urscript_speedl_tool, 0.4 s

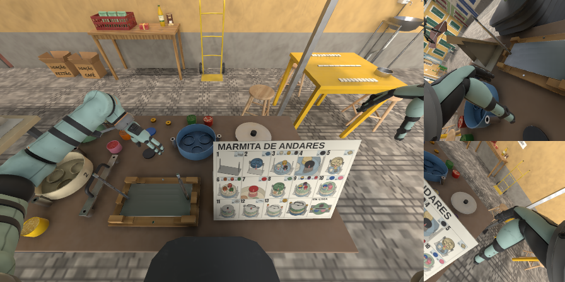R 408 236 254, 0 100 -1, -17 1 99, 81, tips 13 -10 103, 18 89 104, 3 90 105. L -241 441 322, 4 100 4, -94 2 34, 81, tips 13 10 103, 18 -89 104, 3 -90 105. Base. Head 0 43. Camera 573, 0 78 63, 100 0 0

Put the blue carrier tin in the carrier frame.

speedl(in_tool([-0.002, -0.001, 0.000, 0.00, 0.00, 0.00]), a=5) # right
rq_move(0) # right
set_thumb([0.000, 0.000, 0.000]) # right
set_index([0.000, 0.000, 0.000]) # right
set_middle([0.000, 0.000, 0.000]) # right
speedl(in_tool([-0.133, -0.254, 0.074, -0.13, -0.14, 1.35]), a=5) # left
rq_move(0) # left
set_thumb([0.000, 0.000, 0.000]) # left
set_index([0.000, 0.000, 0.000]) # left
set_middle([0.000, 0.000, 0.000]) # left
set_base([0.000, 0.000, 0.000])
set_head([0.00, 0.00])
